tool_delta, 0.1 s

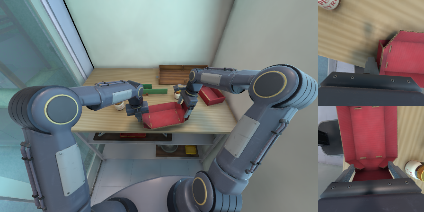R 138 543 467, -20 98 -4, -22 -1 98, 102. L -112 571 411, 0 100 0, 98 0 22, 0. Base. Camera 607, 0 74 67, 100 0 0

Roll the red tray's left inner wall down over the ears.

R507500505500517500494 L499525492 B500500500
